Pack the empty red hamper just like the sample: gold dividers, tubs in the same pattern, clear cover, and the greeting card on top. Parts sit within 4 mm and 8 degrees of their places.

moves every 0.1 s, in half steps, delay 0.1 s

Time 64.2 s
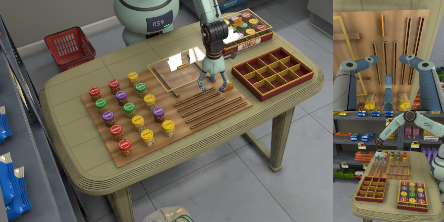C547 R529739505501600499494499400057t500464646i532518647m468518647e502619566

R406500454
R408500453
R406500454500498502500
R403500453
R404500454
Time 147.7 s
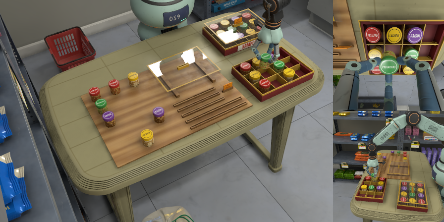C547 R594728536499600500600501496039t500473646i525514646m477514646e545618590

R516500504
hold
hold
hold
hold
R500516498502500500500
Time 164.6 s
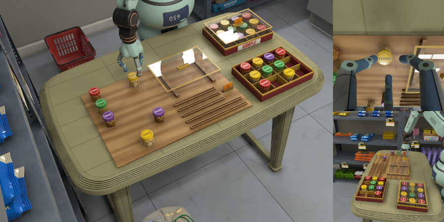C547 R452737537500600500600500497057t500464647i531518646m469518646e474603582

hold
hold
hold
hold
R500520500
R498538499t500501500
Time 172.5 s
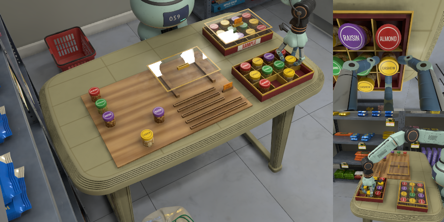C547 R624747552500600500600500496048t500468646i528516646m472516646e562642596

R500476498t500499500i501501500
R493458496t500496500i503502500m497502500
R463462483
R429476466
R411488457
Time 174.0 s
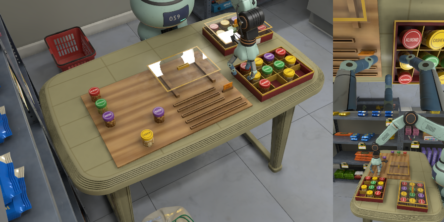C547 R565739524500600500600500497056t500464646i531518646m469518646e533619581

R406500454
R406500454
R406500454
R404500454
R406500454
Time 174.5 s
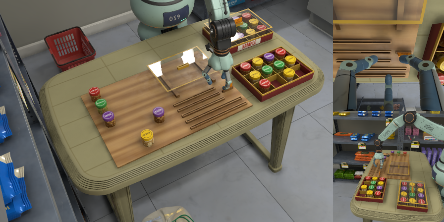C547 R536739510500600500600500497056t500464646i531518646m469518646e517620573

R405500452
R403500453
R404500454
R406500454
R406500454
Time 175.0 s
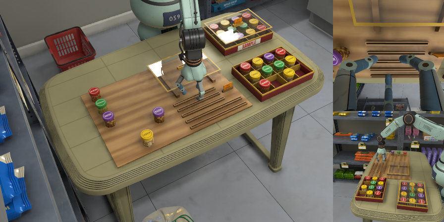C547 R512738498500600500600500497056t500464646i531518646m469518646e506624569

R406500454
R410500455
R415502458
R427502465
R441500472
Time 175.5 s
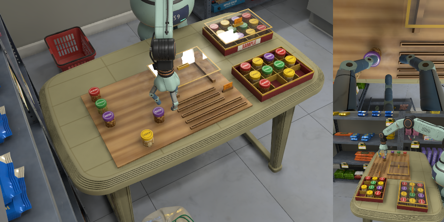C547 R486739485500600500600500496056t500464646i531518646m469518646e490637563

R455500478
R469500485
R486500493
hold
hold
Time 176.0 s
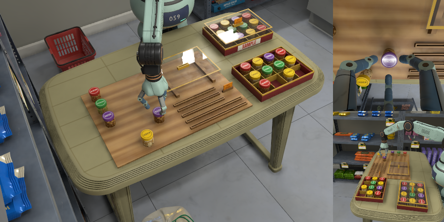C547 R479738482500600500600500497056t500464646i531518646m469518646e486643562

hold
hold
R502516500500500498500
R502530501i499500500
R502534500t500505499i493496498m506496498
R502528500t500500501i499500500m500499500
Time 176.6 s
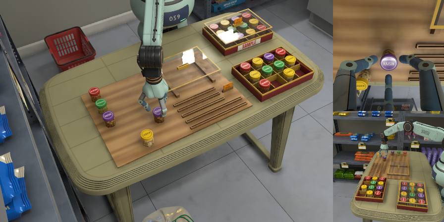C547 R479743482500600500600500497056t500464646i531518646m469518646e486645561

R500516500t500507499i491495498m509495498
R500504500t500499501i502501501m498501501
hold
Rt500503500i503501501m502499501
Rt500505500m503499501
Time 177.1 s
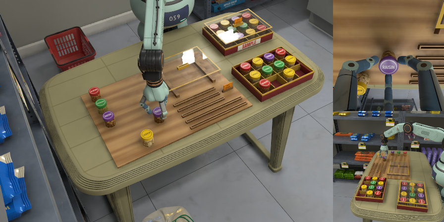C547 R479746482500600500600500497050t500466647i528517646m471516646e486647561

hold
Rt500504500m504498500
Rt500499500m504497500
Rt500503499i497498499m504497498
Rt500510497i488493496m512493495
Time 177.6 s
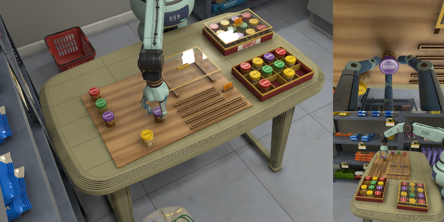C547 R479745482500600500600500497044t500471647i529516646m476514647e486647561

Rt500518493i479488491m519489490
Rt500519492i478488490m521487489
hold
Ri479487491m520487490
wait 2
R500478500
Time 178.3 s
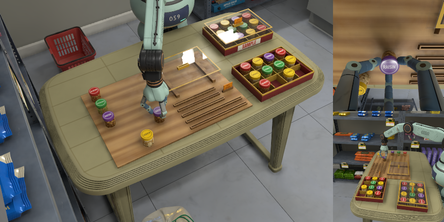C547 R479746482500600500600500497039t500473646i526515646m478514646e486647561

R504454501
R522434507
R545432515
R570452523
R590480531
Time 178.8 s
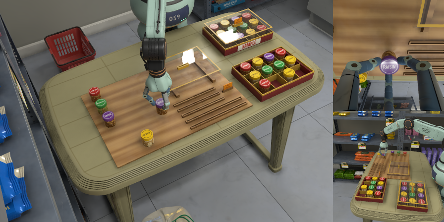C547 R486732484500600499600500496039t500473646i526515646m478514646e491633564

R600494534i480486490m519487490
R599498532
R602500534
R602500534
R599500532
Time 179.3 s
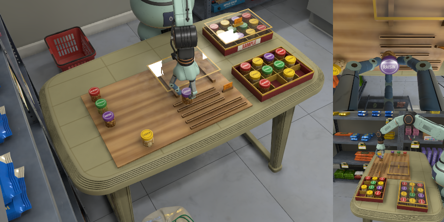C547 R513731493500600500600500496039t500473646i526515646m478513646e506624569

R599500532
R599500532500500500500
R599498532
R597498533
R602500534
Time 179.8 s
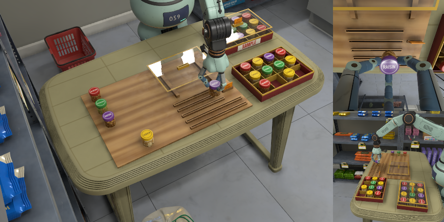C547 R538731501500600499600500496039t500473646i526515646m478513646e517622572

R602500534
R602500534
R599500532
R599500532
R599500531
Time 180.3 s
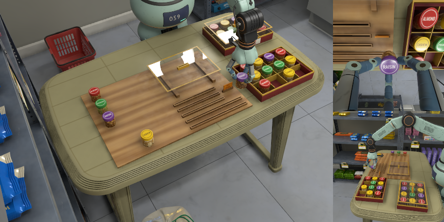C547 R566731511500600500600500496039t500473646i526515646m478513646e531624577

R599500531
R595500531
R586500530i480485490m518486491
R574500524
R561500520
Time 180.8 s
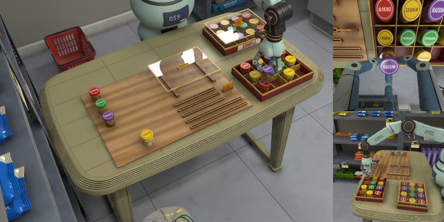C547 R592731519500600500600500496039t500473646i526515646m478513646e544632582

R543500514
R529500509
R516500506
hold
hold
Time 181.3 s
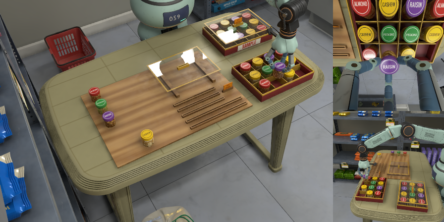C547 R603731523500600500600500496039t500473646i526514646m478513646e549638584

hold
hold
R500522498502500500500
R497544497504500499500
R497554497504500501500
R500554498
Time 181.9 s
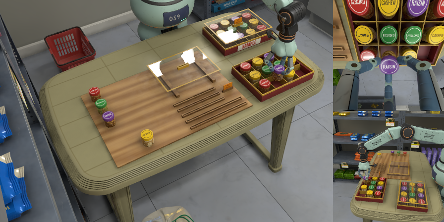C547 R603735522500600501600500496039t500473646i526514646m478513646e549642583

R500546500
R500532500t500513495i485488493m513489494
R500518500t500505498i495496498m505496498
R500508500t500499500i501501500m499501500
Rt500497500i503502500m497502500
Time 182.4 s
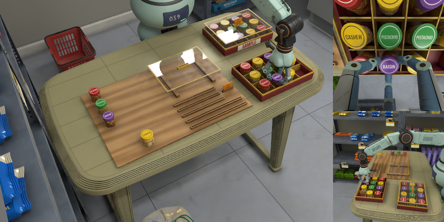C547 R603746522500600502600500496040t500472646i526514646m477513646e550651582

Rt500497500i503502500m497502500
hold
Ri500501500
R500496500t500498500i499500500m497502500
R500478500m497502500
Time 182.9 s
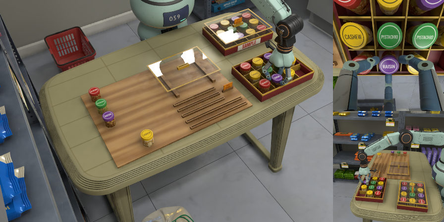C547 R603746522500600502600500496047t500469646i530517646m474515646e550650582

R492460500t500496500i502501500m495503500
R463456499t500496500
R429464497500500498500
R406478497
R396492498
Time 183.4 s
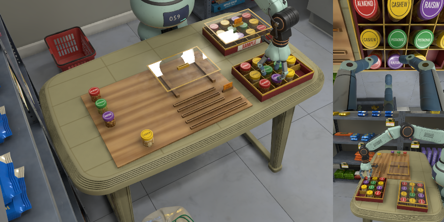C547 R595738522501600502600499496055t500464646i531518646m469518646e546636582

R396500496500500500500
R394500496
R394500498498500500500
R394500496
R394498496500500500500
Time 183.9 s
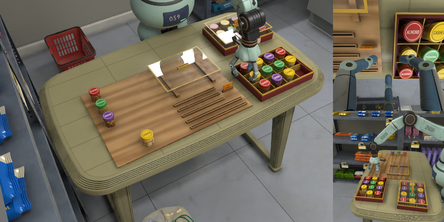C547 R563737521502600500600498496056t500463646i531518646m469518646e529618580

R396498496500500500500
R394500496
R394500496498500500500
R396500496
R396500496500500498500
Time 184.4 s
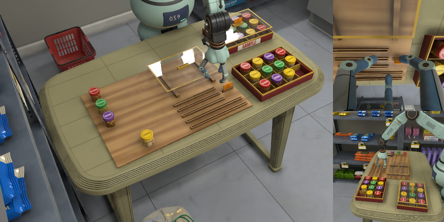C547 R536737520503600499600497497056t500463646i531518646m469518646e517612578

R394500496
R396500496
R394500496498500500500
R394500496
R396500498
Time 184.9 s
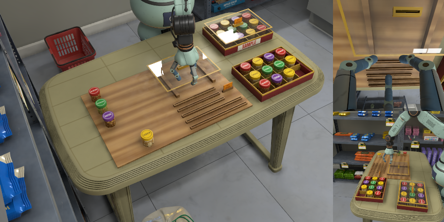C547 R507737519504600498600496497056t500463646i531518646m469518646e502608577

R396500498498502500500
R394500496
R394500496
R396500496500500498500
R392500497
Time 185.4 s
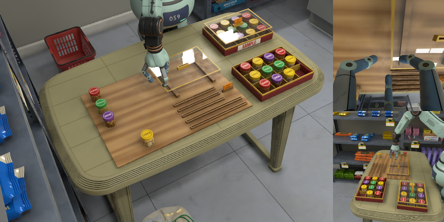C547 R475737518505600497600495496056t500463646i531518646m469518646e483609576

R391500495498500500500
R396500496498500500500
R394500496
R394502496498500500500
R394502496
